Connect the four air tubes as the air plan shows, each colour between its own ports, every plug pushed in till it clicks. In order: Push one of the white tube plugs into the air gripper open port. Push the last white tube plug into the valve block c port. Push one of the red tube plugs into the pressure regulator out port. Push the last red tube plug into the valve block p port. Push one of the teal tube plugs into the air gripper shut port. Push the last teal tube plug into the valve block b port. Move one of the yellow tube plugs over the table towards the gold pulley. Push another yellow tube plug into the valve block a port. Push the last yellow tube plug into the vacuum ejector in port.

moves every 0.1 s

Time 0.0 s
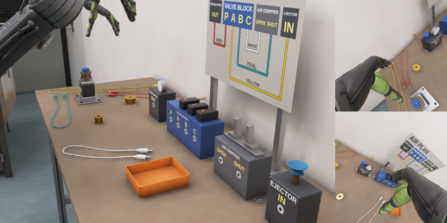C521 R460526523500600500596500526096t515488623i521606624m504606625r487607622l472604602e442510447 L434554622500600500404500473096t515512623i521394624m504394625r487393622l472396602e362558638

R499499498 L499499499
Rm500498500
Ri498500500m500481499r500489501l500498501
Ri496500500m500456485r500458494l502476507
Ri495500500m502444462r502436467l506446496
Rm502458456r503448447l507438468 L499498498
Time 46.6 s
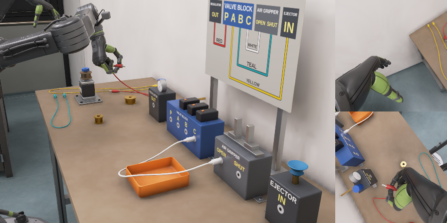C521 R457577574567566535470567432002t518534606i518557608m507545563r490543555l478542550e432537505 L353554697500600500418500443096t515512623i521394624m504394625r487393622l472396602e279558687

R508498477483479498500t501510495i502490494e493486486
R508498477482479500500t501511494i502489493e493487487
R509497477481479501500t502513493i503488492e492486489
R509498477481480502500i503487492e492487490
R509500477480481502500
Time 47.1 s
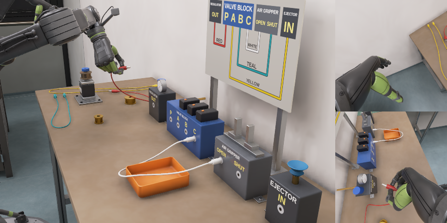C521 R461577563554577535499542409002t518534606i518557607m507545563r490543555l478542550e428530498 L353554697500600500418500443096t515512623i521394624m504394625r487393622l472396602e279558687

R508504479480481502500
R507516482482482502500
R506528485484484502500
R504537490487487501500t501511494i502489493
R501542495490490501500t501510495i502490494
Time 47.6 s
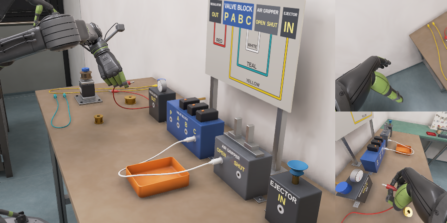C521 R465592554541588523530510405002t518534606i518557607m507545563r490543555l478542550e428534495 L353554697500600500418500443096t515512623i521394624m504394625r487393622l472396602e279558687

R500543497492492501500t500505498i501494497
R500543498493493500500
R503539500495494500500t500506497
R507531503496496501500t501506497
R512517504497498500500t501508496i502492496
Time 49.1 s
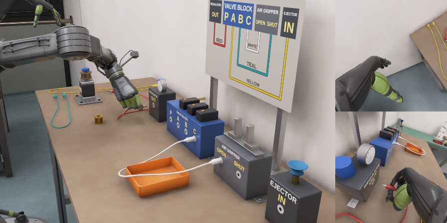C521 R475613558535592514537500407002t518534606i518557608m507545563r490543555l478542550e434543506 L353554697500600500418500443096t515512623i521394624m504394625r487393622l472396602e279558687

R514499506
R512498505
R510499503
R508499503
R507499503
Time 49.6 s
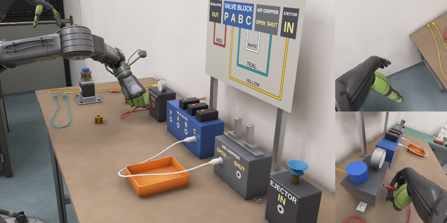C521 R482613561535593513537500407002t518534606i518557608m507545563r490543555l478542550e434543511 L353554697500600500418500443096t515512623i521394624m504394625r487393622l472396602e279558687

R506499502
R504499501
Rt501507497i501493496
Rt502508496i502491495
Rt502510495i502490494
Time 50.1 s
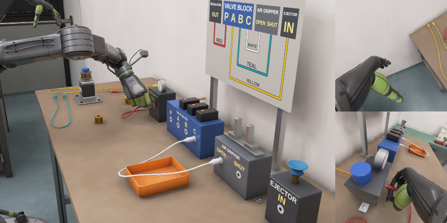C521 R483613562535593513537500407002t518534606i519557608m507545563r490543555l478542550e435544512 L353554697500600500418500443096t515512623i521394624m504394625r487393622l472396602e279558687

Rt502513493i503487492r500500501l501500501
Rt503520488i504481487
Rt503521487i504480486
R504498501t503522486i505479485
R508498503r500500499
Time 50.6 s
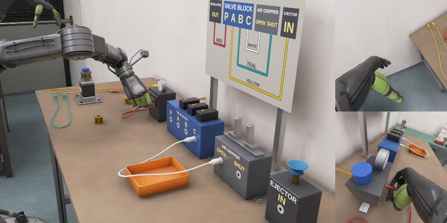C521 R484613562534593513537500407001t517535606i519557608m507545563r490543557l478542551e435544512 L353554697500600500418500443096t515512623i521394624m504394625r487393622l472396602e279558687

R509497505
R509496505
R507496504
hold
hold
R502498501
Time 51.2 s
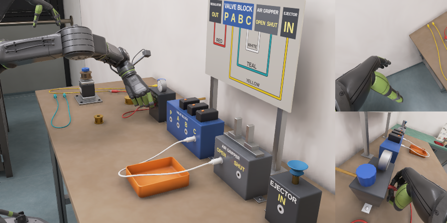C521 R485613563534593513536499407001t516535606i518557608m507545563r490543556l478542551e435544514 L353554697500600500418500443096t515512623i521394624m504394625r487393622l472396602e279558687

R498499498
R496499497
R496499498t504517491i504483489
Rt500506497i501494497
R499498499t499499500i500501500
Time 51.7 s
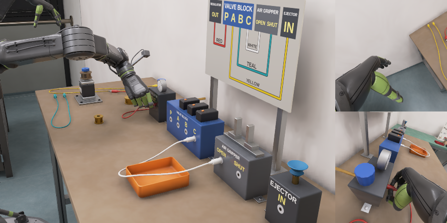C521 R485613562535593513537500407002t518535606i518557608m507545563r490543556l478542551e435544513 L353554697500600500418500443096t515512623i521394624m504394625r487393622l472396602e279558687

Rt499497501i500503500
R498498499t499495501i499505500
R494492497t499491501i499509499m500499505r500500503l500498502
R491484495501501500500t500494500m500499506r500499504l501497503
R489479494503505500500t501498499i500504500m500500506r500498507l501498506
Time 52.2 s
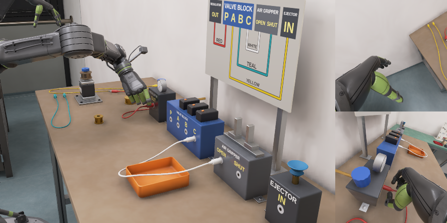C521 R482608561535593514535501406015t516526607i517567607m507544568r490542559l479540553e434542511 L353554697500600500418500443096t515512623i521394624m504394625r487393622l472396602e279558687

R489478494506509500500m500500506r500499504l500499505
R493481496510514499500m500500505r499501503
R497485497514519498500m500499504r500500502l500500502
R497488500515522498500r500500502l500500502e499497497
R494490503516522499500e499497499
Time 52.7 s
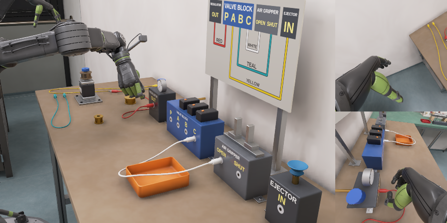C521 R479600561543587522504522403013t517527606i518567608m507543574r490541564l478539559e433540507 L353554697500600500418500443096t515512623i521394624m504394625r487393622l472396602e279558687

R491492506516522499500r500499501
R488496508516522499500r500499501
R485498511516522498500
R484500513516522498500r500500501
R483500514516522498500r500500501
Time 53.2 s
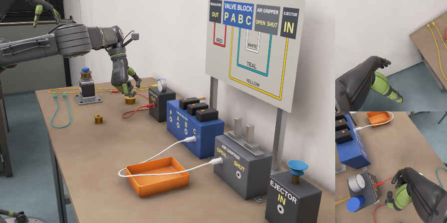C521 R472598567556578526467550420013t517527606i518567608m507543574r490541566l478539559e433541506 L353554697500600500418500443096t515512623i521394624m504394625r487393622l472396602e279558687

R483500514517522499500
R483500514517522499500l501500500
R483500514516522499500
R484500514515522499500
R484500514514523500500e501501504
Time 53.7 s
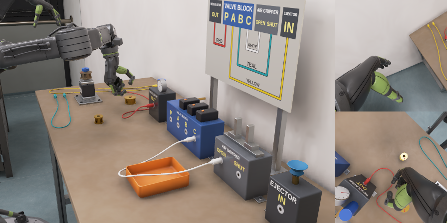C521 R464598575568570521442570458013t517527606i518567608m507543574r490540566l479539559e434543506 L353554697500600500418500443096t515512623i521394624m504394625r487393622l472396602e279558687

R485499514513524503500e501499506
R486498514512524505500e501500507
R488499513510524507500e501501507
R489499512509524509500
R490498511509524510500
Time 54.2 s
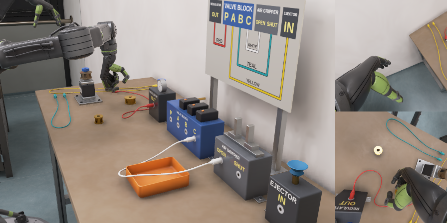C521 R457598583565576504424565503013t517527606i518567608m507543574r490540566l479539559e434543511 L353554697500600500418500443096t515512623i521394624m504394625r487393622l472396602e279558687

R490498510508524510500
R490498511508524510500
R490498511508523511500
R491498510508524511500
R491498510507524511500
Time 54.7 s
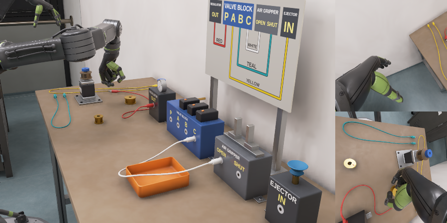C521 R451598588547588489424546547013t517527606i518567608m507543574r490540566l479539559e435545513 L353554697500600500418500443096t515512623i521394624m504394625r487393622l472396602e279558687

R491499510508524511500
R491499510508523510500
R491498510507524511500
R492498513507524511500
R495499520507523512500
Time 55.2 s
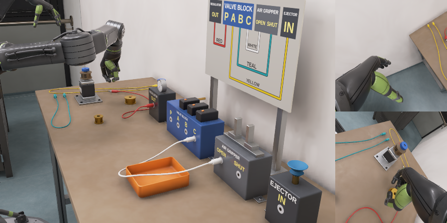C521 R446598596522597486447524581013t517527606i518567608m507543574r490540566l479539559e435548512 L353554697500600500418500443096t515512623i521394624m504394625r487393622l472396602e279558687

R497499528506522514500
R499499537504522516500
R502499544503521516500
R504501551503520517500
R505503554503519518500
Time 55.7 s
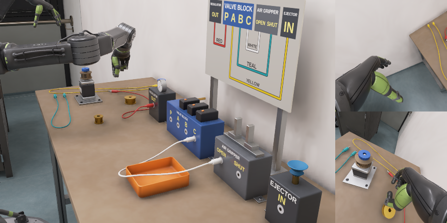C521 R445598617489599490476507597013t517527606i518567608m507543574r490540566l479539559e435552528 L353554697500600500418500443096t515512623i521394624m504394625r487393622l472396602e279558687

R505508550503517517500
R505514545503516515500
R504522537502513512500
R503526528501510509500
R502523520501507507500
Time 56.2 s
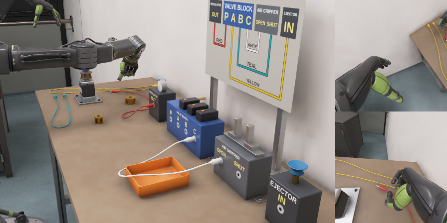C521 R447609642459591500503501600013t517527606i518567608m507543574r490540566l479539559e429561552 L353554697500600500418500443096t515512623i521394624m504394625r487393622l472396602e279558687

R501516512501505504500
R500508505
R500501500501501500500
hold
hold
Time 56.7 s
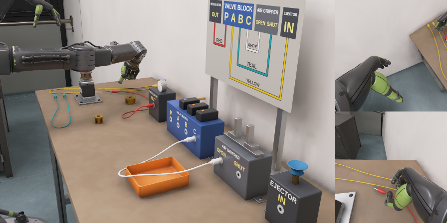C521 R447612644457590503506500600013t517527606i518567608m507543574r490540566l479539559e426564558 L353554697500600500418500443096t515512623i521394624m504394625r487393622l472396602e279558687

hold
R494504498
R487509497500501499500
R484514495
R484516494500501499500
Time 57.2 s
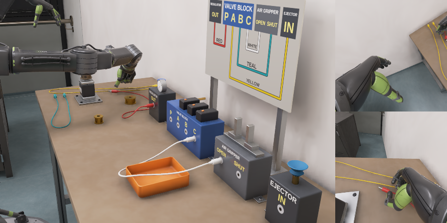C521 R442617643458591503507501600013t517527606i518567608m507543574r490540566l479539559e428566552 L353554697500600500418500443096t515512623i521394624m504394625r487393622l472396602e279558687

R488516496
R493515498500501500500
R497514499
R499512499
R500507500501500500500
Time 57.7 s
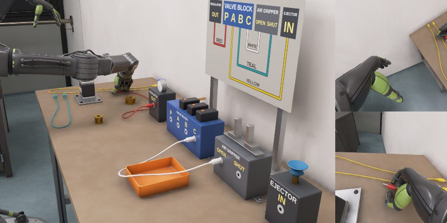C521 R440624643458591503508500600013t517527606i518566607m507543574r490540566l479539559e429570550 L353554697500600500418500443096t515512623i521394624m504394625r487393622l472396602e279558687

R500504501
hold
Ri499502501
hold
Rt500505500i499497501
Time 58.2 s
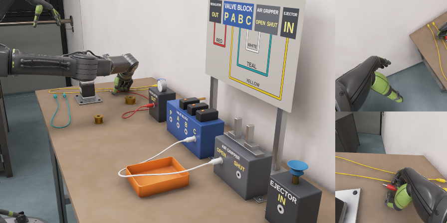C521 R440625644458591504509499600012t517527606i518565606m507543574r490540566l479539559e428571551 L353554697500600500418500443096t515512623i521394624m504394625r487393622l472396602e279558687

Ri500497502
hold
Rt500503500i500496501
Ri500496501
Rt500498500i499500500
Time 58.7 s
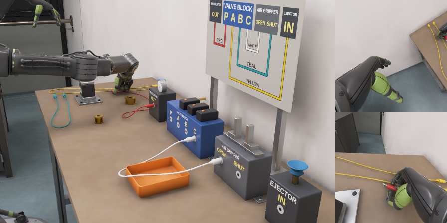C521 R440625644458591504509499600004t517533606i518561608m507543574r490540566l479539559e428571551 L353554697500600500418500443096t515512623i521394624m504394625r487393622l472396602e279558687

Rt500500499i500498499r500500499
Rt501503498i501495498m500500497r500500497l500500498
Rt501506498i501493498
Rm500500497r500500497l501500497
Rt500505498m500500497r500500497
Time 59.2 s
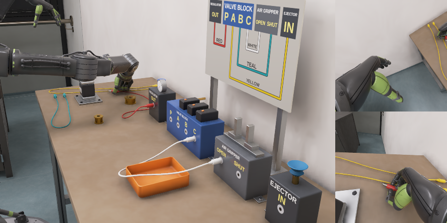C521 R440625644458591504509499600002t518534605i518559606m507543571r490540563l479539557e428571551 L353554697500600500418500443096t515512623i521394624m504394625r487393622l472396602e279558687

Rm500500497r500500497l501501498
Ri501495498m500500497r500500497l500500498
Rm500500497r500500497l500500498
Ri501494498m500500497l500500498
Rm500500497r500501497l500501498
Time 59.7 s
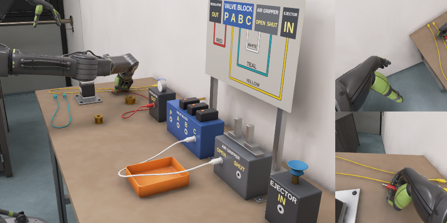C521 R440625644458591504509499600001t518535605i519559607m507543566r490540559l479540553e428571551 L353554697500600500418500443096t515512623i521394624m504394625r487393622l472396602e279558687

R499500498
R499496498m500501498l500501498
R500488497
R500478498t501505498i501494498r499501499l500501499
R499474499
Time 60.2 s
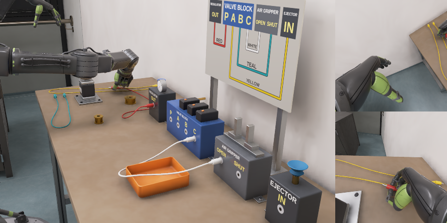C521 R440620644458591504509500600002t518535605i518558607m507544563r490541557l479541551e429568550 L353554697500600500418500443096t515512623i521394624m504394625r487393622l472396602e279558687

R499477499
R500484498
R500492498
hold
hold
hold
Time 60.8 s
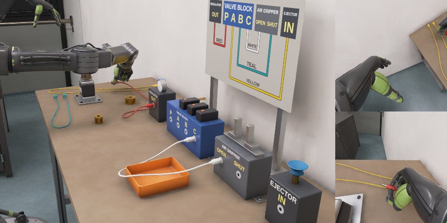C521 R440614644458591504509500600002t518534606i518558608m507544563r490542556l478541551e430565549 L353554697500600500418500443096t515512623i521394624m504394625r487393622l472396602e279558687

R499489499500498498500t501509496i502491495r500501500
R499477499499496496500t501513494i502488493
R499462500499493493500i502488493
R498451499499491491500t501514493i503487492
R499442496499488488500r500501499
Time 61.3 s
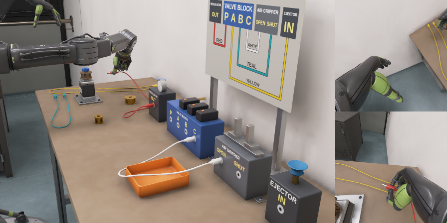C521 R440599644467594499499501600001t518535606i518558608m507544563r490543556l478541551e429555551 L353554697500600500418500443096t515512623i521394624m504394625r487393622l472396602e279558687

R502441492498485486500m500501499
R508452483497482484500
R513467473497480482500
R518483466497480481500
R520494461497480481500
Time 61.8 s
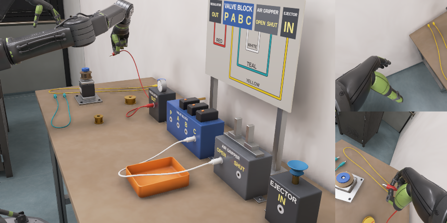C521 R446578633501599489468511594001t517535606i518558608m507545562r490543556l478541551e428540549 L353554697500600500418500443096t515512623i521394624m504394625r487393622l472396602e279558687

R520499460497480482500
R519499460497479482500
R516499461496478483500e505492471
R512500462494478484500
R508500463493478486500
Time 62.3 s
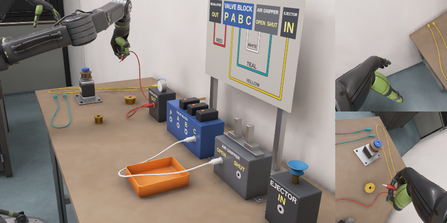C521 R457578612538592490440533573001t517535606i518558608m507545562r490543556l478541551e432536532 L353554697500600500418500443096t515512623i521394624m504394625r487393622l472396602e279558687

R505500464492477487500
R502500465491477488500
R500500465490477489500
R499500465490477490500
R499500465490476490500
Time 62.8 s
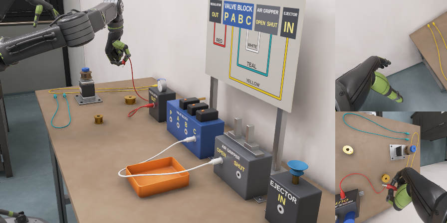C521 R460578594561579498426558536001t517535606i518558608m507545562r490543556l478541551e433535518 L353554697500600500418500443096t515512623i521394624m504394625r487393622l472396602e279558687

R500500465490476489500
R500500466490477489500
R500501465490477490500
R501500464490477491500
R504500462488477492500
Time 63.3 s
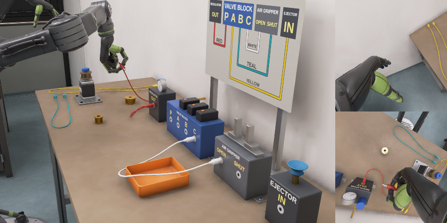C521 R460578576573566516434575490001t517535606i518558608m507545562r490543556l478541551e431536502 L353554697500600500418500443096t515512623i521394624m504394625r487393622l472396602e279558687

R507500462487477494500
R510499462486477496500e492501474
R512498461484477498500
R514498461483478499500
R515499461483478500500
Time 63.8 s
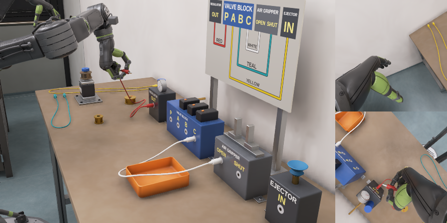C521 R466578556568568529454570445001t517535606i518558608m507545562r490543556l478541551e427538488 L353554697500600500418500443096t515512623i521394624m504394625r487393622l472396602e279558687

R516498460483478501500
R516498461482479501500
R516498461482478500500
R516498462482478500500
R515501463482479500500
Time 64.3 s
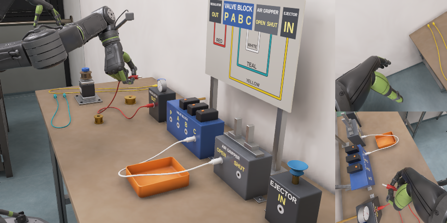C521 R475578534554578531484545412001t517535606i518558608m507545562r490543556l478541551e422542477 L353554697500600500418500443096t515512623i521394624m504394625r487393622l472396602e279558687

R515506465483479500500
R512517470483479500500
R509528477484480500500e491510486
R506537485486482500500
R503541491488485500500
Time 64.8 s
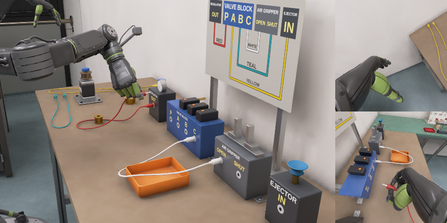C521 R481590520543587524520517404001t517535606i518558608m507545562r490543556l478541551e417548468 L353554697500600500418500443096t515512623i521394624m504394625r487393622l472396602e279558687

R502543495490487500500
R502542497491489500500
R504538499492490500500
R507531502494491499500
R512517504496495499500
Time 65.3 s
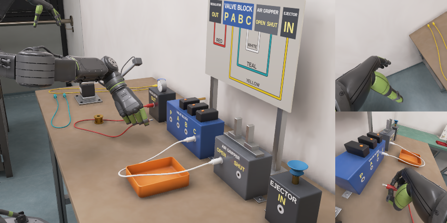C521 R483612519538591518540501408001t517535606i518558608m507545562r490543556l478541551e418552469 L353554697500600500418500443096t515512623i521394624m504394625r487393622l472396602e279558687

R514505506
R509499504
hold
hold
hold
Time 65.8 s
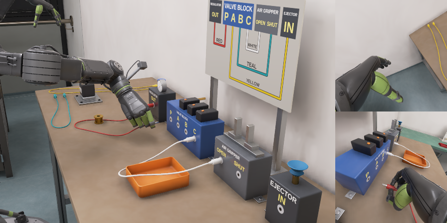C521 R487614520538591517541500409001t517535606i518558608m507545562r490543556l478541551e421552472 L353554697500600500418500443096t515512623i521394624m504394625r487393622l472396602e279558687

Rt503514493i503487493
hold
R502498502500500501500
R508497505499501503500
R513497507499502503500e511491518
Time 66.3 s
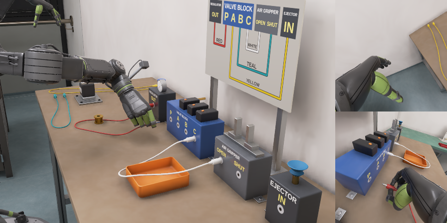C521 R488614521537591517541500409001t518535606i518558608m507545562r490543556l478541551e422551475 L353554697500600500418500443096t515512623i521394624m504394625r487393622l472396602e279558687

R515497508499501503500
R514497507
R512498505
R510498504
R508498503
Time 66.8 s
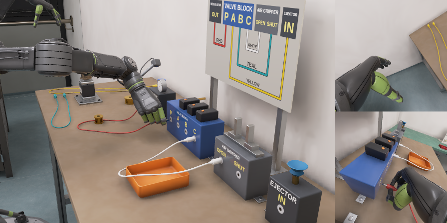C521 R496613525534593515540500408001t518535606i518558608m507545562r490543556l478541551e427549482 L353554697500600500418500443096t515512623i521394624m504394625r487393622l472396602e279558687

R506499503
R506499503
R505499502
hold
hold
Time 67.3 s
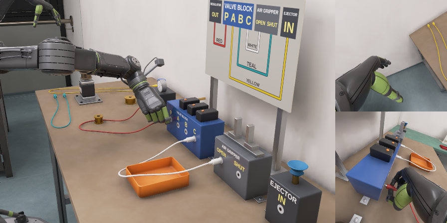C521 R499613526534593515540500408001t518535606i518558608m507545562r490543556l478541551e428549485 L353554697500600500418500443096t515512623i521394624m504394625r487393622l472396602e279558687

hold
hold
Rt503520488i504482488
R501498500t504522486i505480486
R503498501t504522485i505479485
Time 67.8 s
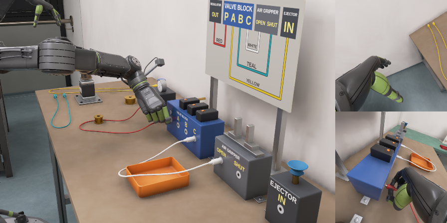C521 R499613526534593515540500408001t518535606i518558608m507545562r490543556l478541551e428548485 L353554697500600500418500443096t515512623i521394624m504394625r487393622l472396602e279558687

R505498503
R507498504
R508498505
R508497506
R506496506500500500500
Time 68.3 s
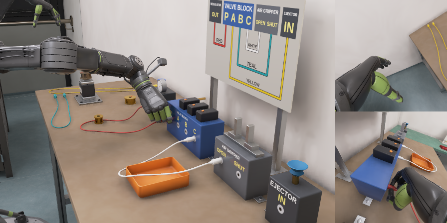C521 R501613527533593514539500408001t517536606i518558608m507545562r490543556l478541551e429548487 L353554696500600500418500443096t515512623i521394624m504394625r487393622l472396602e279558687

hold
R505497505
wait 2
R501498502
R498499500
R496499498
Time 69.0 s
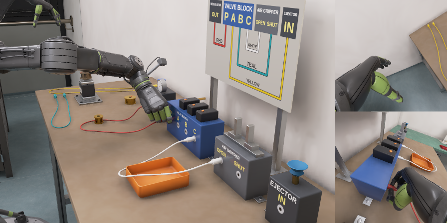C521 R501613527534593515539500408001t517536606i518558608m507545562r490543556l478541551e429548487 L353554696500600500418500443096t515512623i521394624m504394625r487393622l472396602e279558687

R496499498t504517490i504483489
R497499500t500506497i501494497
R498498501t499499500i500501500
Rt499496501i500503500
R498498500t499494501i499505500
